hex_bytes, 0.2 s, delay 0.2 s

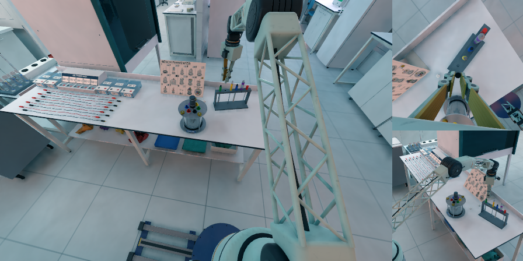R 223 588 985, 0 100 2, 56 2 -83, 17. Base. Camera 866, 0 78 63, 100 0 0

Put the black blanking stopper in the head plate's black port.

63182573980280363EFFF800800800
